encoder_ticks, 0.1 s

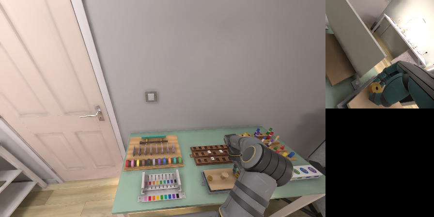R joints 56 42 24 93 137 -81 -29, 314 -310 62, 0 0 -100, -97 -25 0, 19, tips 11 21 104, 19 53 106, 3 53 105. Torso joints 509. Base. Camera 29 150 724, 84 -8 -53, -9 -100 0
2683,2521,2318,3104,3610,1126,1723,19,11,21,104,19,53,106,3,53,105,509,0,0,2048

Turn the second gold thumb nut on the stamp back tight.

2690,2606,2287,2943,3777,1002,1909,4,14,36,100,18,42,102,3,47,104,510,0,0,2048
